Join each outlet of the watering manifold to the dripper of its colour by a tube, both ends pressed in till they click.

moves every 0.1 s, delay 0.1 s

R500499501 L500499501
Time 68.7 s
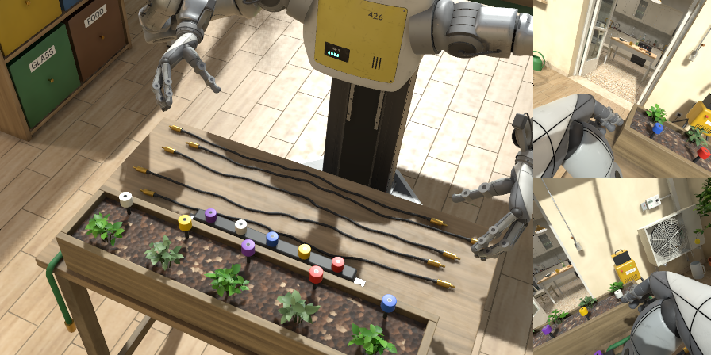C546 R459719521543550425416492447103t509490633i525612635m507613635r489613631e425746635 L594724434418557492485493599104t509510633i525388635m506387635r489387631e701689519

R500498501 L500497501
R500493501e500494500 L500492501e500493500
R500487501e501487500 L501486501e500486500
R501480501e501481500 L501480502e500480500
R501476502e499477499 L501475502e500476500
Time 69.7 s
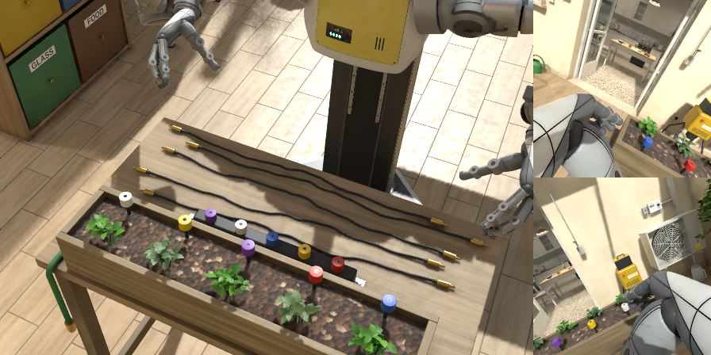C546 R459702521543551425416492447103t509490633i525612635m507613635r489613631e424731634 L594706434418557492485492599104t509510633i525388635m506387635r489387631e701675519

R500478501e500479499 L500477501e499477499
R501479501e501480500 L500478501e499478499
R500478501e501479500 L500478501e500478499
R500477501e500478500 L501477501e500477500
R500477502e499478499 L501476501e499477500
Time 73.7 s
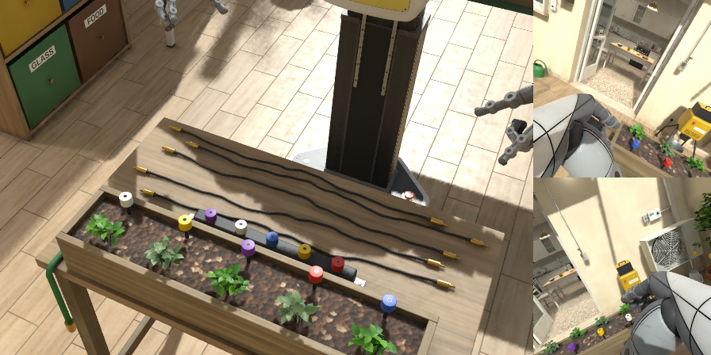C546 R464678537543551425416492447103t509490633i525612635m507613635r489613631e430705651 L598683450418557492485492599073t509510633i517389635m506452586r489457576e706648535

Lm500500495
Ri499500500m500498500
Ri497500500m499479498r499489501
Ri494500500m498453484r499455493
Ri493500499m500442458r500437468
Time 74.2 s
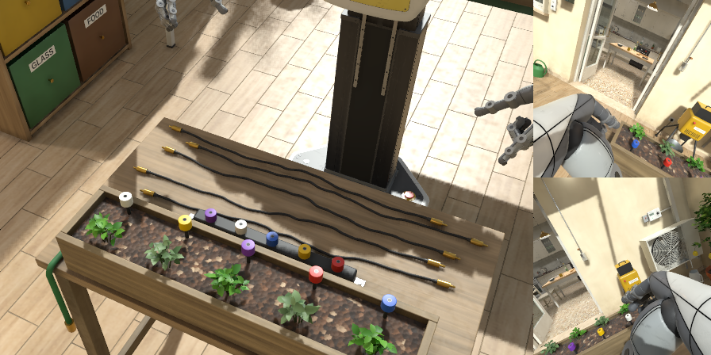C546 R464678537543551425416492447093t509490633i522612635m505587631r488595632e430705651 L598683450418557492485492599073t509510633i517389635m507453580r489457572e706648535

Rm501460454r501448444
Rm502484468r502477451
Rm501496488
Rm500499493r500500492
Rm500500495r500500497
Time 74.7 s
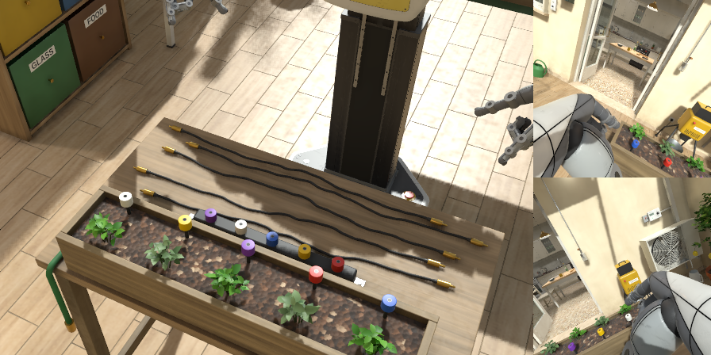C546 R464678537543551425416492447073t509490633i517612634m507547585r489543573e430705651 L598683450418557492485492599073t509510633i517389635m507453580r489457572e706648535

hold
hold
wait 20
R494505500502499496500t501504501i500492502 L503500501499500501500t501496501i500503501
R487512498505497492500t501508501i499489502 L505502501498500502500t501492501i499506501
R481520498507494486500t502510501i500487501 L508505500496501504500t502490500i500509500
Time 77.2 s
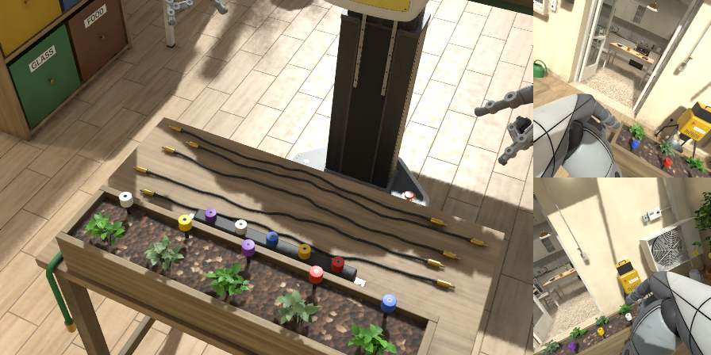C546 R463679537545551427416497446069t509492634i517608635m507547580r489543571e431706653 L599683450418556492486493599070t509508634i517391635m507453580r489457572e707651536

R478525499507492480500t502510500i500489499 L509507501495501505500t502490500i500510500
R478530502505491474500t502509500i500490496 L509511502494501506500t502490499i500509499
R481531504503492470500t502509497i500490493e525534506 L507514502493501505500t502490496i500509496
R486529506501494468500t502510493i500491490 L504516503493502503500t502490493i499510492
R491527506500496468500t502510490i500491492 L501517504493502501500t503490490i500510490
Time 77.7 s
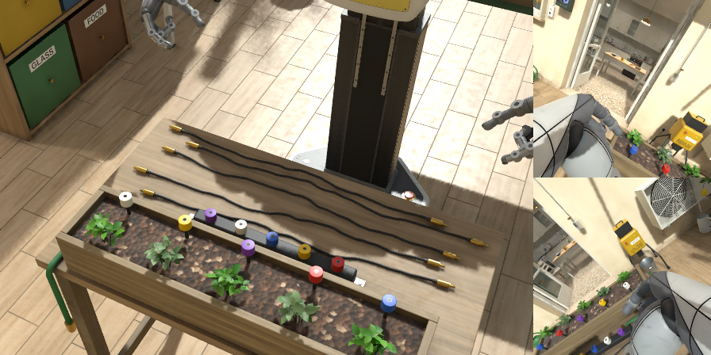C546 R454691537571535439429531436045t511507634i516590632m507547580r489543571e438715657 L602687450413549488487501599046t512492633i516406634m507453580r489457572e709666540

R495523507499499468500t502509491i500491496 L498517505493501500500t502491492i500510492
R497519507500501467500t502509495i501490499 L497516505494501499500t502490496i501509496
R499516507501502467500t502509498i501494500 L497516505495501498500t501492499i501510499
R501514506501503468500i501494499 L497516505495501496500i501505500
R502511505502504468500t501505500i501495500 L496516505495501495500t501497500i501505500
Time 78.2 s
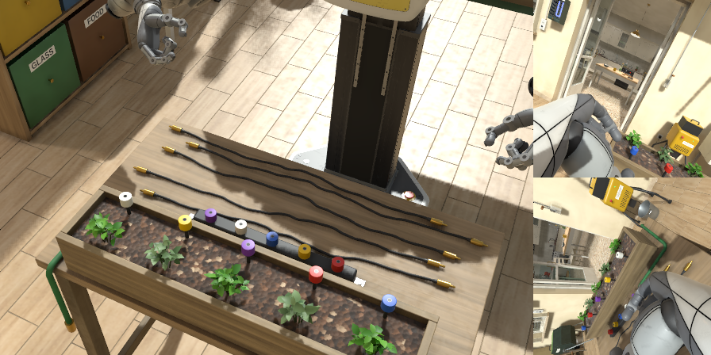C546 R451701540579489440460565435022t515523623i517575624m507547580r489543571e453731658 L602696452414548485490512599023t515476623i517423624m507453580r489457572e708683543

R502508504503505468500t500504500i500496500 L496515505496501494500t501497500i501504500
R503506503504505468500t501504500 L497515505496501494500t501496500i500504500
R503505503505504468500t500502499i500497499 L497515505496501493500t500499499i500501499
R503504502505504468500t501509497i502490496m500500498r500500498 L497515505497501493500t501492498i501509497m500500499r500500498e499502498
R502503501505505469500t500502500i500501500m500500501r501500500 L497515505497501492500t500498500i500501500m500500501r500500499
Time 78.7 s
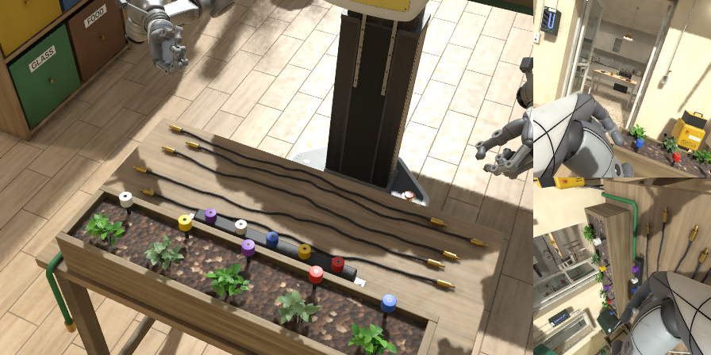C546 R452704542556452432499581442013t516529622i518570624m507547580r489543571e466739661 L600705454419556482493521598015t516472623i518429624m507453580r489457572e706691544

R502502501506504469500i499503501m500500501r500500501 L498515505497501492500t500495499i500504499m500500499
R501501501506504469500i499505502r500500501 L498514505497501492500t500501500i499496501m500500501r500500501
R500502500506504468500 L499514505498501492500
R500502499506504468500 L499514505498501491500t500502501
R500502499506504468500 L499514506498501491500
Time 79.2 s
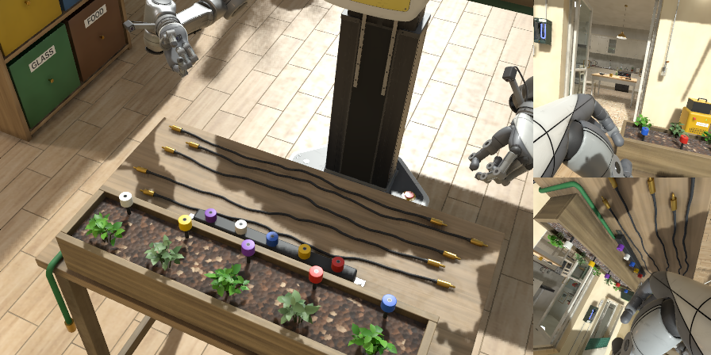C546 R451705541518439423541576449011t517531622i518570624m507547580r489543571e474742664 L599714456427566481498526596010t517468621i518430623m507453580r489457571e705692543

R499502499506504469500 L499514506499501491500
R498502499506505469500 L500514506499501491500
R498504499506505468500 L500514505499502491500
R498505500506504468500 L501514506499502491500
R497505499506504468500 L501514506499502491500
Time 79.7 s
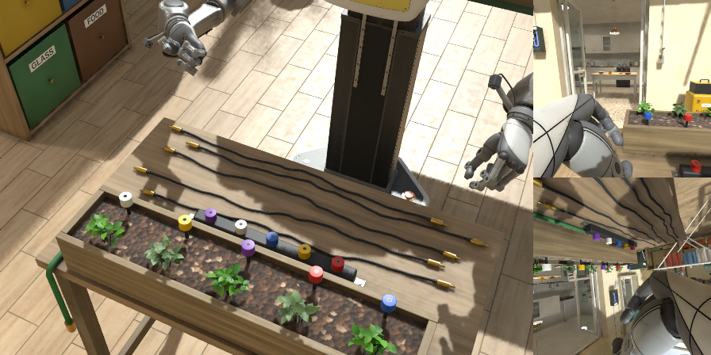C546 R448707539478449417573548451011t517531622i518570624m507547580r489543571e478742668 L599722458438576480505529596012t516469622i518429623m507453581r489457572e705690541

R496506499506505469500 L500514506500501491500e500492492
R495507500506506469500 L500514506500502491500
R496508500506506468500 L500514507500502491500
R496510500505506468500 L501513508500502491500
R496511501505507469500 L501513508500502491500
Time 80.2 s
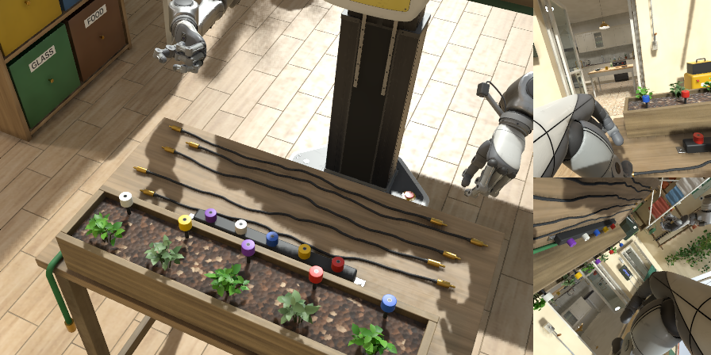C546 R445712538449481416584507447011t517531622i518570624m507547580r489543571e473737673 L600731461451585481512528595012t516469622i518429623m507453581r489457572e705687538

R495512501506508469500 L501513508500503491500
R495513501506508469500 L500513508501503492500
R495515502506509469500 L500513508501503491500
R496516503506510470500 L500513508501503491500
R496518504507510471500 L500513508501503491500
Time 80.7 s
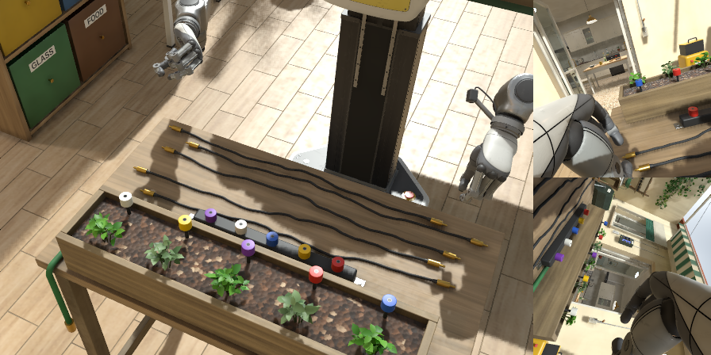C546 R442721539438522425568468434011t517531622i518570624m507547580r489543571e461726678 L601739465464592484521525595012t516469622i518429623m507453581r489457572e703686534

R497519504507511471500 L500513509501503492500
R497520505508512471500 L500512510501503492500
R498521507509513471500e479482494 L499512510502504492500
R498522508510514472500e481484493 L499512510502504492500
R499524509510515473500e484487492 L499512510502504492500
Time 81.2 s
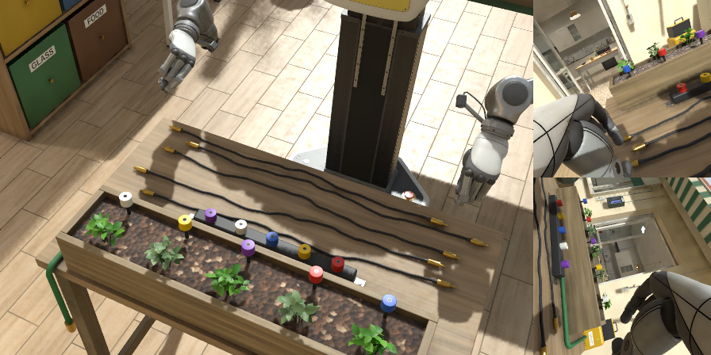C546 R440733541447563443530451418011t517531622i518570624m507547580r489543571e450716677 L601746469478597487529519594012t516469622i518429623m507453581r489457572e701686530

R501524510511515474500e486490491 L499512511502505492500
R502524513513516475500 L498511511502505492500
R503524515514516476500 L498510511502505492500
R503522515514515478500 L498509510502504493500
R504520515514514481500 L498509510503504494500
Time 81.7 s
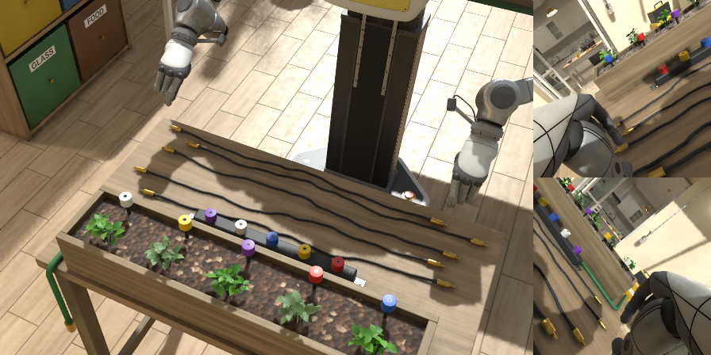C546 R441747548472592471485466407011t517531622i518570624m507547580r489543571e443711673 L601752474491599492539511591012t516469622i518429623m507453581r489457572e699687527

R504516514513512485500 L498507509502504495500
R504512513511510488500 L498505507501504496500e496499493
R504507510508507492500 L499504506501503497500
R503504507506504495500 L499502504
R501502503503502497500 L500500503501500499500
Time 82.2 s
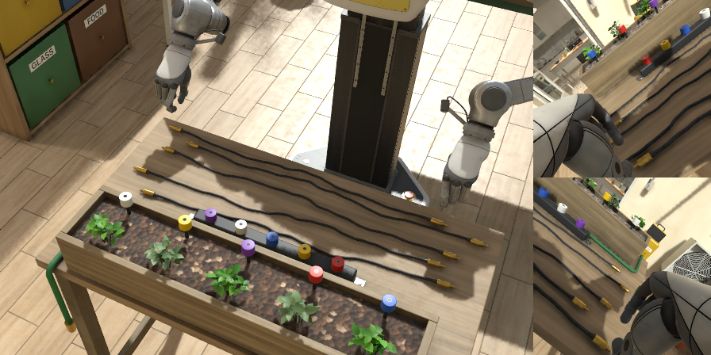C546 R444756556494600495460493408011t516531622i518570624m507547580r489543571e439709669 L600756478499600495546505589012t516469622i518429623m507453581r489457572e697688524

hold
R500499501
hold
hold
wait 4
R500504497 L498504499
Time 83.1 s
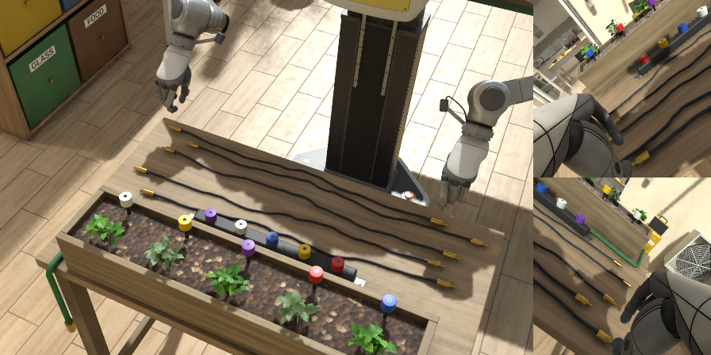C546 R444757557497600497459496409011t517531622i518570624m507547580r489543571e439708668 L600757479500600496546503589012t516469622i518429623m507453581r489457572e696688523

R500511493 L494511498
R500519490500501500500 L492519496500499500500
R499523490500502500500 L492524496500498500500
R500524493 L494523497500498500500
R501521497 L497520499
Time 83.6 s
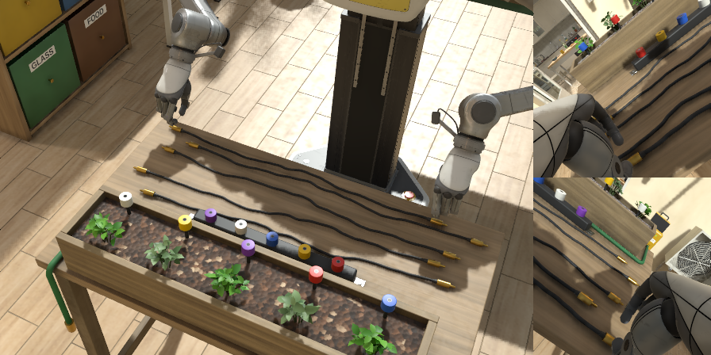C546 R444765552497600498457497410011t517531622i518570624m507547580r489543571e441715664 L597765477500600497544503590012t516469622i518429623m507453581r489457572e693696523

R501516500 L499516501
R500511501 L500511502
R500505501e501501499 L501505504
R500502501e500500499 L503503506
R500502501e500501499 L504502506
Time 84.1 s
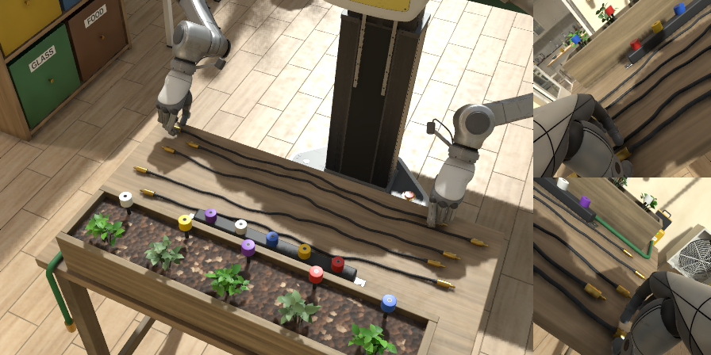C546 R444772552497600498457497410011t516531622i518570624m507547580r489543571e444719664 L596772477500600496544503590012t516469622i518429623m507453581r489457572e691703525

R501503501e501502499 L503502505
R501504500e502502499 L502503503
R500504500e502503499 L500505501
R500503501e501502499 L500504500i500501501
Re500501499
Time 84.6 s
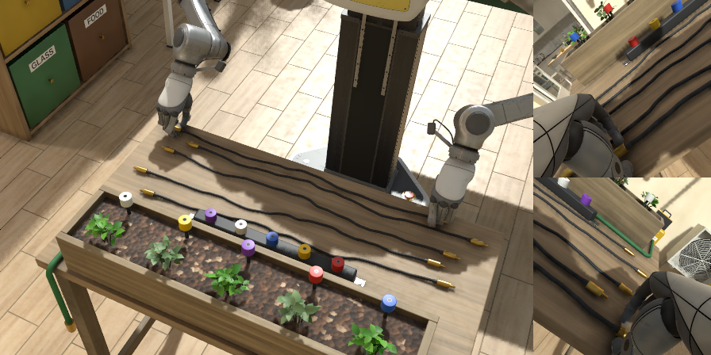C546 R444774551497600497457496410011t517531622i518570624m507547580r489543571e445720664 L597774479501600496544503590012t516469622i518429623m507453581r489457572e692703526

Li500501500
hold
hold
R500501501t500503500i500497500 L500500501t501496500i501504500
Rt501505500i501495500 L500501501t501495500i501505500
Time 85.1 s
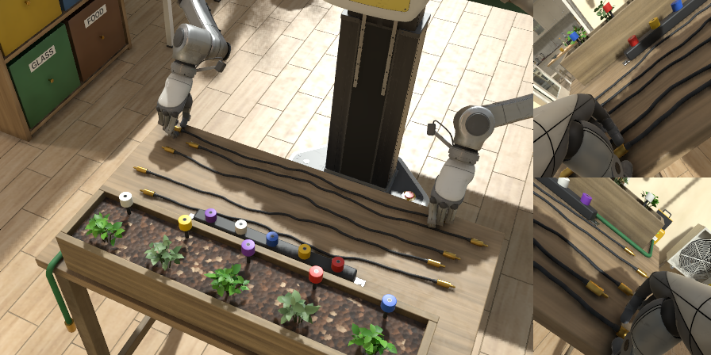C546 R444774552497600497457496410010t517532622i518570624m507547580r489543571e445720664 L597774479500600496544503590011t517469622i518430624m507453581r489457572e692704527

Lt501495500i501505500
R501502501t501505500i501495500 Lt501495500i500505500
Rt501504500i500495500 Lt501495500i500505500
R501501501t501504500 Lt501495500i500505500
Rt500505498i500495498m500500499 Lt501494498i501506498m500500499r500500499
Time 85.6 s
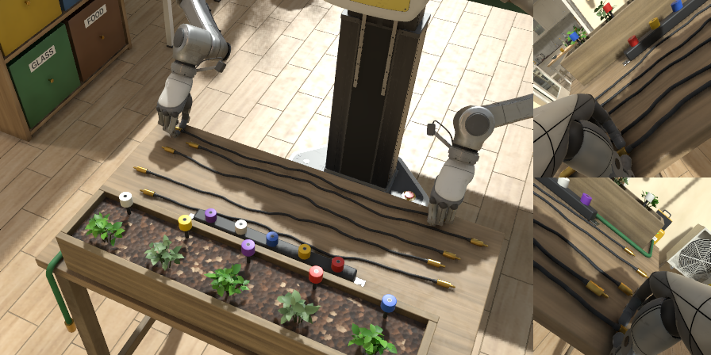C546 R444774552497600497457496410001t518538622i519564623m507547580r489543571e445720664 L597774479500600496544503590002t518462623i519436624m507453581r489457572e691704527

Rt502518492i504482490m500500497r500500497 Lt502481491i504519489m500500497r500500497
Rt504530484i507472480m500500496 Lt504469483i507529479m500500496
Rt504533481i507470477r500500497 Lt505466480i508531476r500500497
Rt504533482i507470478m500500497r500500497 Lt504466481m500500497r500500497
Rt504533482m500500497r500500497 Lt504467481m500500497r500500497
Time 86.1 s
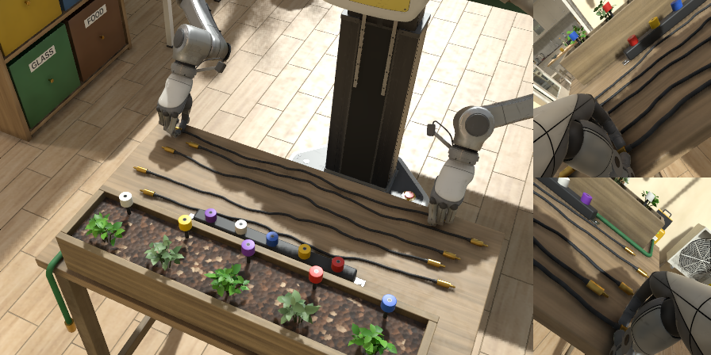C546 R444774552497600498457496410000t518541621i519562622m507547576r489543567e445720664 L597774479500600496544503590000t518459621i519438622m507453576r489457567e691704527

R501499501500501500500t504532482m500500497r500500497 L500498501500500501500t504467481m500500497r500499497
R502493499499503499500t504532482m500500497r500501497 L500494502502500503500t504467481m500500497r500499497
R505484497498505497500t504532482m500500497r500501497 L500489503505501507500t504467481m500500497r500499497
R509474492496508493500t504532482m500500497r500501497 L501485505508502512500t504467481m500500497r500499497
R512467487494512488500t504532482m500500497 L501482506511503516500t504467481m500500497
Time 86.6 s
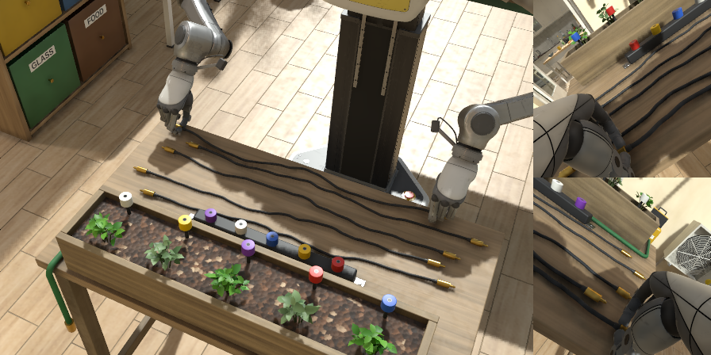C546 R446770551500600496452496412000t518541621i519562622m507547571r489544563e445721663 L597772480494600501545502589000t518459621i519438622m507453571r489455563e693701527

R515463479493514485500t504532482m500501497r500501498 L501480506514503519500t504467481m500499497r500499498e516462501
R517462472492513483500t504532482e499512473 L501480505516502521500t504467481i507531478r500499498e514460500
R519464467492512483500t504532482m500501499r500502499e500514468 L500481503516502523500t504467481m500499499r500499499e511464499
R520467466492510483500t504532482e502516464 L499482502516502524500t504467481
R521469464492509483500t504532482 L498482502515501524500t504467480i507531477
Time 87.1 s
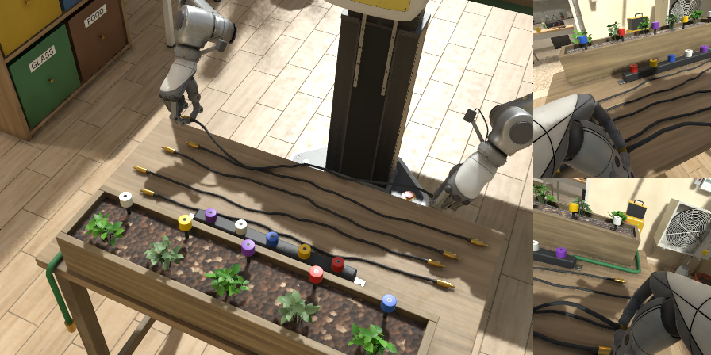C546 R455752537525595480433502426000t518541621i519562622m507548568r489546560e446726653 L595762483460588527549496587000t518459622i519438622m507452568r489454560e701684528

R520471463491507484500t504532482 L497482501515500524500t504467480
R520472461491506484500t504532482 L495483499514499525500t504467480
R521474460491505484500t504532482i507470479 L494483497514498525500t504467480
R522476459491505485500t504532482 L492482496513497524500t504467480
R522478459490504486500t504532482 L489482495512496524500t504467480
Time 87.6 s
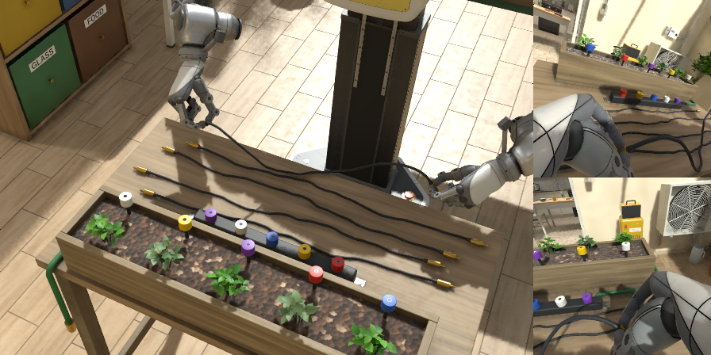C546 R467737515548579463427512433000t518541621i519562622m507548568r489547560e450735632 L591751483428553544550496586000t518459622i519438622m507452568r489454560e699672521

R523479459490504486500t503532482 L484482495511494525500t504467480
R523480459490503486500t503532482 L480481493510492525500t504467480
R523481458490503486500t503532482 L476481490508489523500t504467480
R523482457489502486500t503532482 L473481487506485521500t504467480
R523484457489502487500t503532482e526508465 L470482484505482519500t504467480
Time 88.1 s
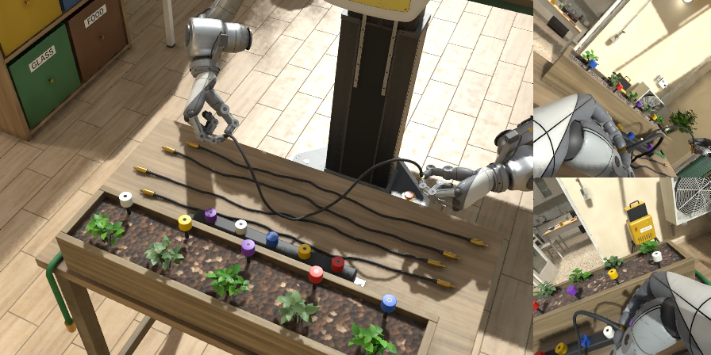C546 R480726492563557448427520434000t518541621i519562622m507548568r489547560e461742611 L581740478408510538538500592000t518459622i519438622m507452568r489454560e696684520

R523485457489502487500t503532482e527506467 L467483483503479516500t504467480e488560522
R524486456489502488500t503532482e531505467 L466486481501477513500t504467480e481565526
R524487455489502488500t503532482e534504467 L465487481500476510500t504467480e473561519
R524489455489502489500t503532482e525500470 L465490481500475508500t504467480
R525490455488502489500t503532482e511493473 L464493480500474506500t504467480
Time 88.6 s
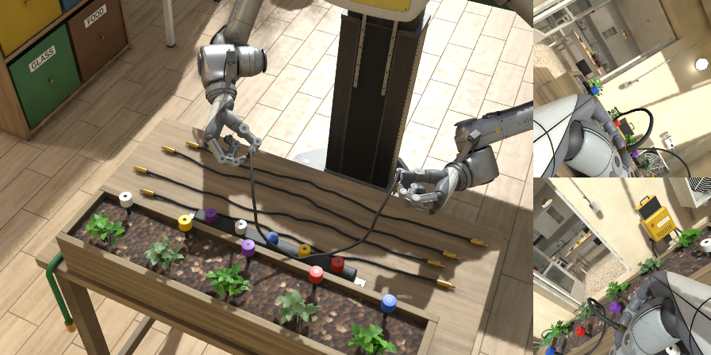C546 R493717468572531438431524432000t518541621i519562622m507548568r489547560e475745593 L564732465401484501500502600000t518459622i519438622m507452568r489454560e688713530

R524491455488501490500t503532482e501488474 L465497478501474503500t504467480
R524492455489501490500t503532482e501486471 L466499478501474502500t504467480
R525493455489501491500t503532482e506486468 L468501479502473500500t504467480
R526493455488501492500t503532482e518487466 L470503479503473499500t504467480
R526495455488501494500t503532482e532488464 L473504479504473497500t504467480
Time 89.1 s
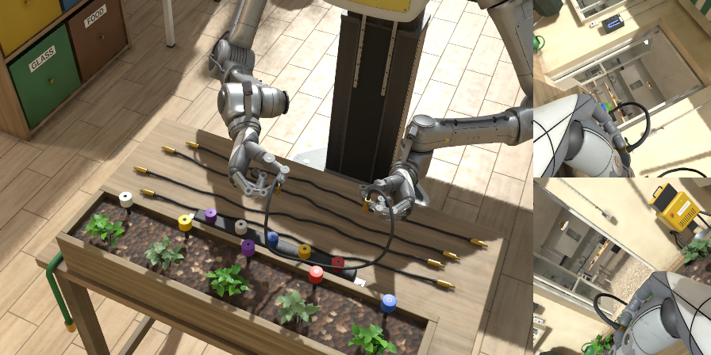C546 R507712443575506434435522428000t518541621i519562622m507548568r489547560e478739578 L548732451413480455454499589000t518459622i519438622m507452568r489454560e663732525

R526496455489501496500t503532481 L475505481506474496500t504467480
R524498459491501499500t503532481 L480506485507476495500t504467480
R522500464493501502500t503532481 L485505488507479494500t504467480
R519502472495500506500t503532481e521481472 L489503491506483495500t504467480
R516503479497500509500t503532481e512481477 L492502494506487496500t504467480
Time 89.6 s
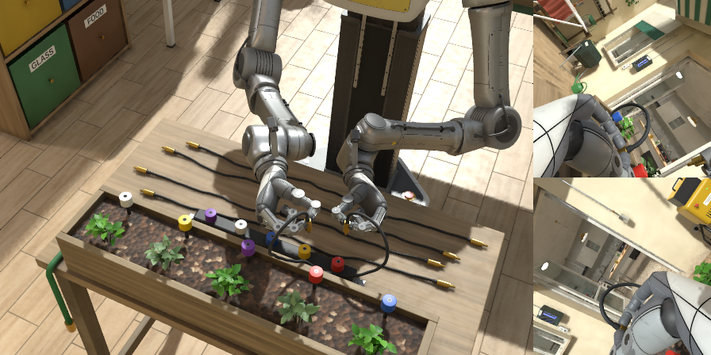C546 R520710421575492435436512424000t518541621i519562622m507548568r489547560e495731560 L538736441438493422422496562000t518459622i519438622m507452568r489454560e633743525

R510503487499501509500t503532481e506486485 L495502497505490496500t504467480
R505502494500501508500t503532481 L496500498503493497500t504467480
R502502499t503532481 Lt504467480i507531478
Rt503532481 Lt504467480
Rt504533481i507469478 Lt504467480
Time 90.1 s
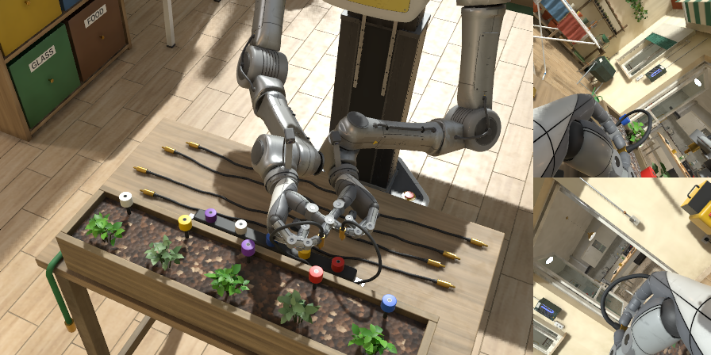C546 R524712415576500435435503424000t518541621i519562622m507548568r489547560e498725554 L537737439449501414414497551000t518459622i519438622m507452568r489454560e621744524

Rt504533481 Lt504467480
Rt504533481 Lt504467480
Rt504533481 Lt504467480
Rt504533481 Lt504467480
R499498502t504533481 L499498502t504467480
Rt504533481 Lt504467480
Rt504533481 Lt504467480
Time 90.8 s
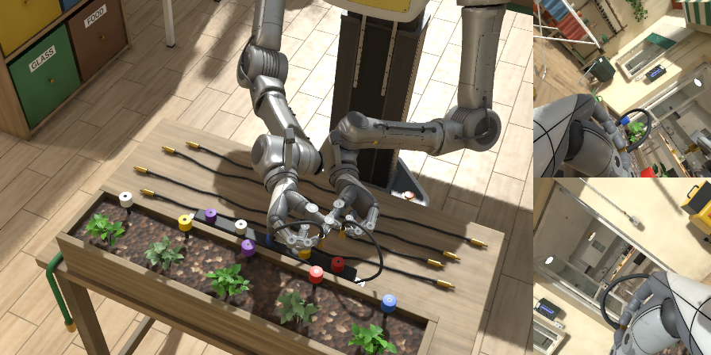C546 R524712415576500434434503425000t518541621i519562622m507548568r489547560e498725554 L537737439448501414414497552000t518459622i519438622m507452568r489454560e621744524

R500499502t504533480 Lt504467480
Rt504533480 Lt504467480
R500501502t504533480 L500502501t504467480
R500506502t504533480 L500507501t504467480
R499514501t504533480 L500515501t504467480
R500522501t504533480 L500522502t504467480
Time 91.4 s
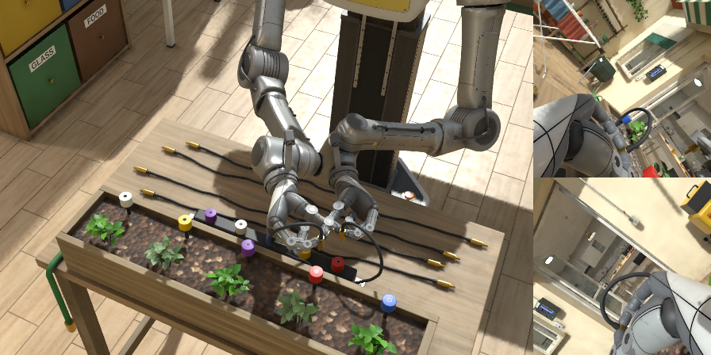C546 R524714415576501434434503425000t518541621i519562622m507548568r489547560e499726554 L537739439448501414414497552000t518459622i519438622m507452568r489454560e621745525

R500525501t504533480 L500526502t504467480e497502504
R500525501t504533480 L500526502t504467480e497501502
R499520501t504533480 L500521501t504467480
R500515502t504533480 L500515501t504467480
R499510502t504533480 L500511501t504467480
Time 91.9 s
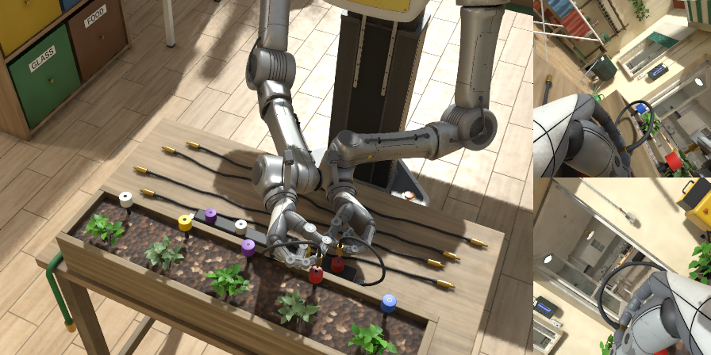C546 R524727415576500435435503424000t518541621i519562622m507548568r489547560e504727555 L537752439448500414414497552000t518459622i519438622m507452568r489454560e620746528

R499509502t504533480 L500509501t504467480
R499509501t504533480 L500509501t504467480
R499510501t504533480 L501508501t504467480
R498509501t504533480 L501507500t504467480
R498507500t504533480 Lt504467479
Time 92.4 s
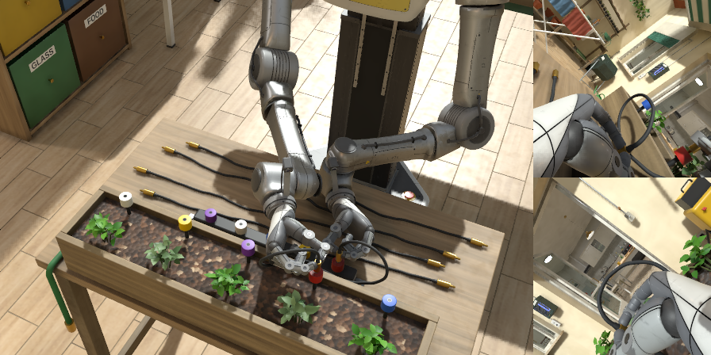C546 R524731415576500435435503424000t518541621i519562622m507548568r489547560e505726554 L537756439448500414414497552000t518459622i519438622m507452568r489454560e619747528

Rt504533480 Lt504467479
Rt504533480 Lt504467479
Rt504533480 Lt504467479
Rt504533480 L501503501t504467479
Rt504533480 Lt504467479
R499504501t503530483i506471480m500500501r500499501 L501502501t501482492i503517491
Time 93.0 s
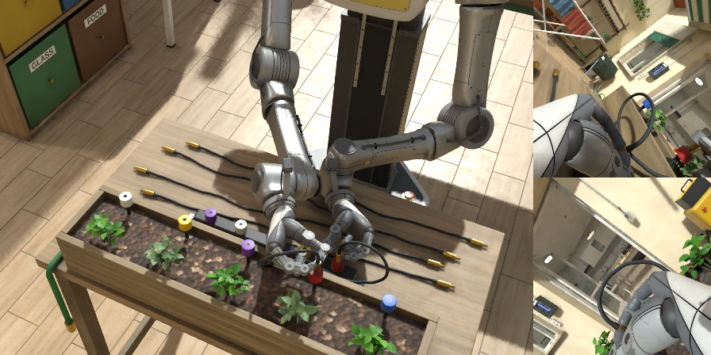C546 R524731415576500435435503424000t518541621i519562622m507548568r489547560e505726553 L537757439448500414414497552000t518459622i519438622m507452568r489454560e619747528

R500500502t501516492i503483491m500499505r500498505 L501499501t500501500i500501500
R500498502t499499499i500499499m500501508r500499506 L501497501i499500500
Rt499493501i499505502m500499510r500497508 Li498499500
R501498502t499493501i498506502m500499508r500498507 Lt500500499
R501497502t499494501i498505502m500499504 Li500499500
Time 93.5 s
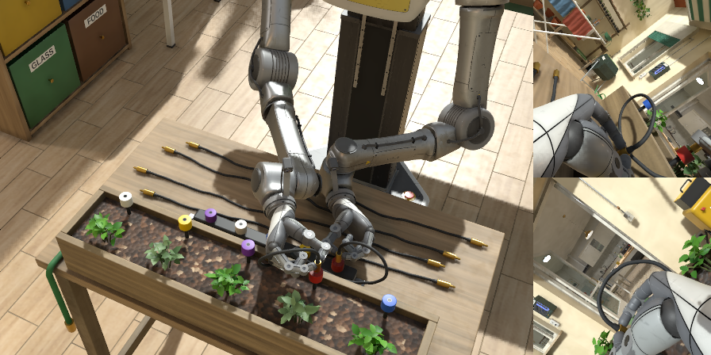C546 R524731415575501434434503425002t518538622i519564623m507548576r489544567e505727554 L537756439448501414414497552001t518461622i519437623m507452568r489454560e619747529

R500494502t500498500 L499495502t500502499i500497499
R499491503i500500499 L499490503t500503500i500496499
R499491504t500501500i500499499 L499490502t500502500
Rt500501500 L500494502t500502501i500500501m500501504r500501504
Lm500501506r500501506
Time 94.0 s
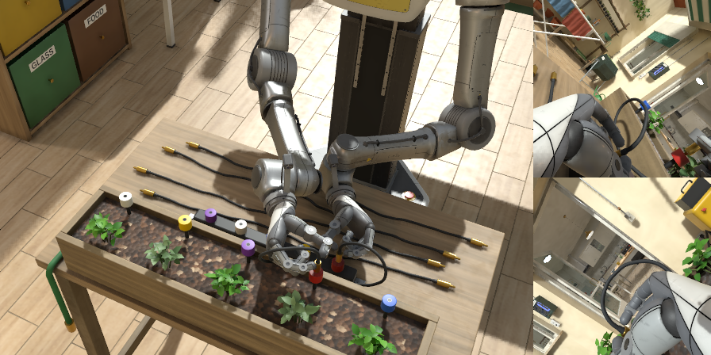C546 R524729416575501434434503425008t517533622i518568624m507547580r489543571e504727555 L537754439448501414414496552006t517464621i519433622m507452568r489454560e620747529

Lt500502501i500501501m500500506r500501506
Lm500500507r500501506
R499498502t500501500i500499500 Lt500499500m500500507r500502506
R499497502t501505500i501495500 L500498501t501495500i500504500
R499496502 L499496501
